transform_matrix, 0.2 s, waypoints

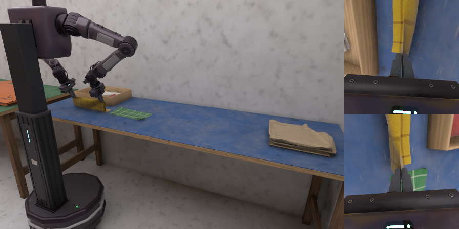R 293 -155 94, 41 8 -91, 91 1 41, 2. L 289 103 94, 42 -6 -91, -91 -1 -42, 2. Base. Camera -945 -1266 576, 85 39 -35, 41 -91 0
right matrix: -0.044 0.911 0.410 0.293 0.997 0.014 0.076 -0.155 0.064 0.412 -0.909 0.094; gripper: 0.002
left matrix: -0.019 -0.907 0.420 0.289 -0.998 -0.007 -0.060 0.103 0.057 -0.421 -0.905 0.094; gripper: 0.002
base: 0.000 0.000 0.000

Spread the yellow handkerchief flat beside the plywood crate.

right matrix: -0.048 0.886 0.462 0.282 0.997 0.014 0.076 -0.155 0.061 0.464 -0.884 0.083; gripper: 0.005
left matrix: -0.022 -0.887 0.461 0.279 -0.998 -0.008 -0.063 0.103 0.060 -0.462 -0.885 0.084; gripper: 0.005
